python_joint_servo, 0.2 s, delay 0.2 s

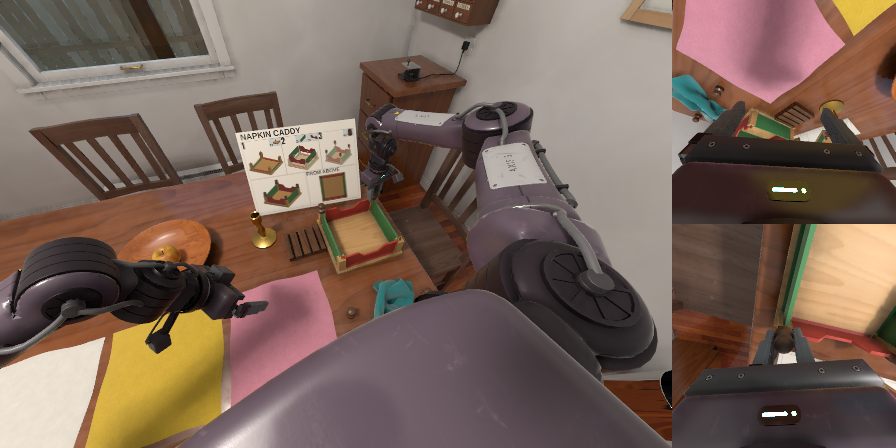R joints 91 54 -114 59 -69 12 92, 535 -478 86, 0 0 -100, -9 100 0, 26. L joints 74 44 -78 126 -72 -14 100, 387 31 184, 17 -39 -91, 92 39 0, 110. Torso joints 717. Base. Head -33 52. Camera 114 -40 672, 52 -34 -79, -54 -84 0
right.servo_j([1.582, 0.944, -1.997, 1.037, -1.204, 0.215, 1.613])
right.gripper.move(0.026)
left.servo_j([1.294, 0.771, -1.368, 2.206, -1.260, -0.250, 1.737])
left.gripper.move(0.110)
torso.move(0.717)
base.move(0.000, 0.000, 0.000)
head.move(-0.576, 0.908)

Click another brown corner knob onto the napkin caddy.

right.servo_j([1.580, 0.949, -1.992, 1.046, -1.207, 0.211, 1.612])
right.gripper.move(0.000)
left.servo_j([1.296, 0.770, -1.366, 2.208, -1.262, -0.248, 1.741])
